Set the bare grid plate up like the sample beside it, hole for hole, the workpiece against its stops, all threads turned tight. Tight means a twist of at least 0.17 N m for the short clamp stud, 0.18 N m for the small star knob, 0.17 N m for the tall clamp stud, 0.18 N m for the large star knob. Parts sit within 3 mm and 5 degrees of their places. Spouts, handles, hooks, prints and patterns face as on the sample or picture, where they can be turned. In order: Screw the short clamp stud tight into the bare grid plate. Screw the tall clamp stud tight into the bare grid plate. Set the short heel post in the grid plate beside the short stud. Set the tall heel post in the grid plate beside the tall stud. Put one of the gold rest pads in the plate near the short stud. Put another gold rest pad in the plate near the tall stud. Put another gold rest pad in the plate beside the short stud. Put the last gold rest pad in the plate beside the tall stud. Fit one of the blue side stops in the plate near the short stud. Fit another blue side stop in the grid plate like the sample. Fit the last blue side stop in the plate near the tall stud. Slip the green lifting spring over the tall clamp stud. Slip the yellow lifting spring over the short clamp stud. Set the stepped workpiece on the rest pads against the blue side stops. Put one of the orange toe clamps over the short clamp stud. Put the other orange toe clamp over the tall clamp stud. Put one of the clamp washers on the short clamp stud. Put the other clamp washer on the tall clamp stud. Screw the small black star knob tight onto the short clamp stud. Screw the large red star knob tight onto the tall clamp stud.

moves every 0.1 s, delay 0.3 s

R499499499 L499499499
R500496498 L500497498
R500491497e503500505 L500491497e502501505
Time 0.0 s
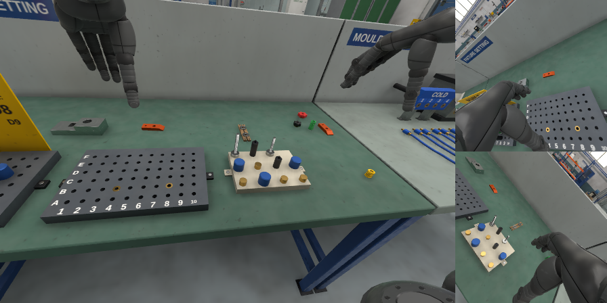C538 R573526341500600500450500586096t515488623i521606624m504606625r487607622l472604602e623522269 L460528330500600500550500414096t515512623i521394624m504394625r487393622l472396602e418505255 E469530

R500483497501500500500e505495508 L501483497501500500500e503499507
R500477497e506488508 L500476497e504493506
R500473498e504480506 L500472497e507488504
R500469498e502475505 L500468498e510486503
R499470499e502475503 L499471499e510485503
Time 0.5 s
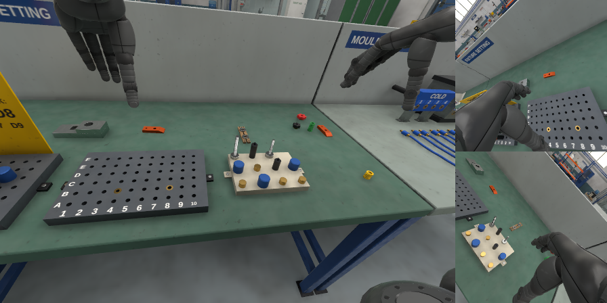C538 R573525342500600500450500586096t515488623i521606624m504606625r487607622l472604602e623524272 L459528330500600500551500414096t515512623i521394624m504394625r487393622l472396602e418508257 E469530

R499473499e502476502 L499474499e508484501
R499475500e502477501 L499477500e507484500
R499477500e502479501 L499478500e507484500
R499479500e502481501 L498480500e506485501
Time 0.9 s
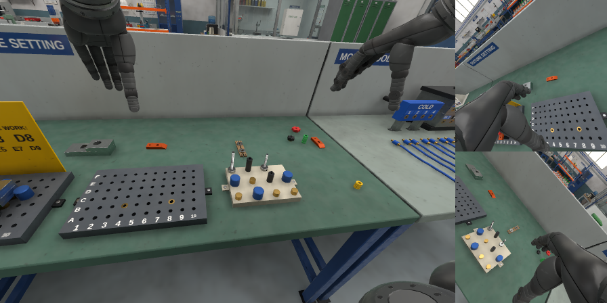C536 R570526347500600501449499586096t515488623i521606624m504606625r487607622l472604602e621524280 L456527335500600501551501414096t515512623i521394624m504394625r487393622l472396602e417513263 E469530

R498479500e502480501 L499479499e506485501
R498478500e502479500 L499479500e506485501
R498478500e502479500 L499479500e506485501
R499478500e501479501 L498479500e506485502
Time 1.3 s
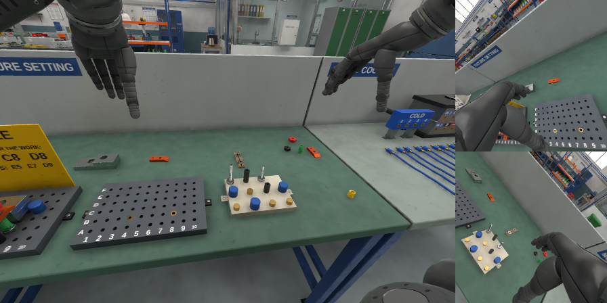C534 R567527352500600500449500586096t515488623i521606624m504606625r487607622l472604602e618526285 L453529340500600501551500414096t515512623i521394624m504394625r487393622l472396602e416518268 E469530

R499478500e501479501 L498479500e506486502
R499478500e501480502 L498479500e507486503
R498479500e501481502 L499480500e507488504
R498481500e502483503 L499483500e506490505
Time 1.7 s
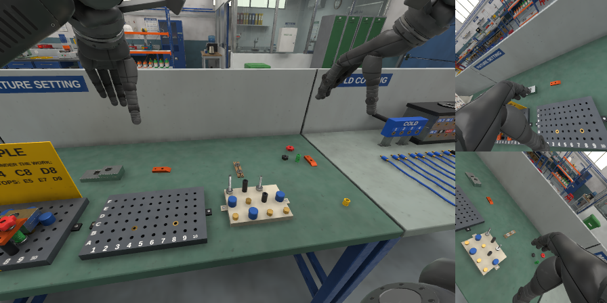C532 R564528356500600500449500586096t515488623i521606624m504606625r487607622l472604602e617527288 L451530343500600501551501414096t515512623i521394624m504394625r487393622l472396602e416521271 E469530

R498488500e502490505 L499489500499500500500e504495506
R498495500499500500500e502497505 Le504501505
hold
R499499499 L499500499
